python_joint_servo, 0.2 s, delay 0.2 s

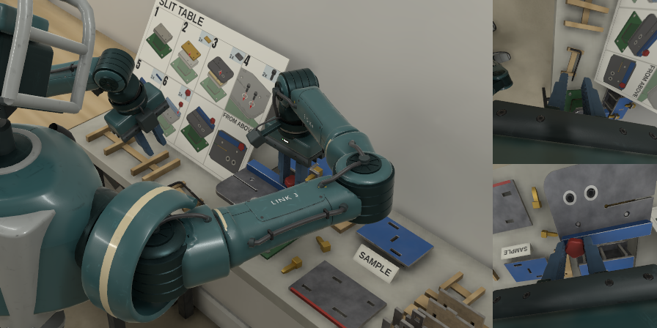R joints 92 37 -95 87 -88 86 64, 515 -185 132, 0 0 -100, 24 97 0, 28. L joints 66 33 -64 116 61 -99 -37, 451 90 153, 31 -10 -94, 89 -31 33, 22. Torso joints 427. Base. Camera -498 -694 1070, 67 40 -62, 52 -86 0
right.servo_j([1.606, 0.652, -1.659, 1.527, -1.538, 1.507, 1.119])
right.gripper.move(0.028)
left.servo_j([1.159, 0.577, -1.111, 2.027, 1.063, -1.725, -0.644])
left.gripper.move(0.022)
torso.move(0.427)
base.move(0.000, 0.000, 0.000)

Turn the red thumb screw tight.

right.servo_j([1.621, 0.651, -1.677, 1.535, -1.538, 1.493, 2.058])
right.gripper.move(0.019)
left.servo_j([1.158, 0.577, -1.107, 2.028, 1.064, -1.728, -0.644])
torso.move(0.426)
